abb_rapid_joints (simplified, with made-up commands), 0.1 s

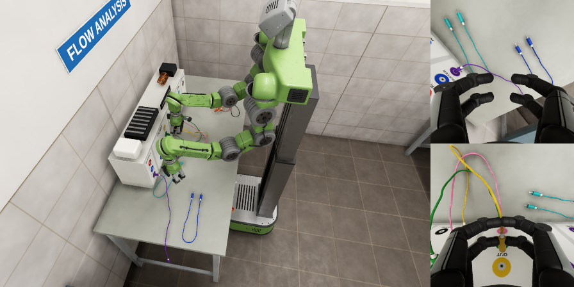R joints -28 9 52 47 129 134 68, 528 35 171, 4 -1 -100, -1 100 -1, 0, tips 18 -6 131, 18 4 131, -18 10 130, -18 -12 130. L joints 24 -12 64 66 107 162 49, 453 363 199, 0 0 -100, -83 56 0, 26, tips 18 21 130, 18 -21 131, -18 -22 131, -18 21 130. Torso joints 847. Base. Camera 136 975 1284, 11 -62 -78, -98 -17 0
T_ROB_R: MoveAbsJ [-28.2,9.1,51.6,46.9,128.9,133.6,67.7], v10, fine, tool0;
T_ROB_R: g_MoveTo 0.0;
T_ROB_R: Set_thumb [17.7,-6.3,130.9];
T_ROB_R: Set_index [18.4,3.8,131.5];
T_ROB_R: Set_middle [-18.4,10.4,130.2];
T_ROB_R: Set_ring [-18.4,-11.6,130.2];
T_ROB_L: MoveAbsJ [23.8,-12.5,63.9,66.2,107.2,162.5,48.9], v10, fine, tool0;
T_ROB_L: g_MoveTo 26.2;
T_ROB_L: Set_thumb [18.4,20.8,130.4];
T_ROB_L: Set_index [18.4,-21.4,130.7];
T_ROB_L: Set_middle [-18.4,-21.5,130.6];
T_ROB_L: Set_ring [-18.4,21.1,130.5];
Set_torso [847.1];
Set_base [0.0,0.0,0.0];

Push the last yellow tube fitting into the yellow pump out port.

T_ROB_R: MoveAbsJ [-27.9,8.8,51.4,47.6,129.4,133.0,68.1], v30, fine, tool0;
T_ROB_R: Set_thumb [18.1,20.9,104.1];
T_ROB_R: Set_index [18.4,-33.8,86.7];
T_ROB_R: Set_middle [-18.4,-27.0,92.3];
T_ROB_R: Set_ring [-18.4,26.3,92.6];
T_ROB_L: MoveAbsJ [23.9,-12.5,64.0,66.2,107.1,162.5,48.8], v10, fine, tool0;
T_ROB_L: Set_index [18.4,-21.8,130.2];
T_ROB_L: Set_middle [-18.4,-21.6,131.0];
T_ROB_L: Set_ring [-18.4,21.3,130.7];
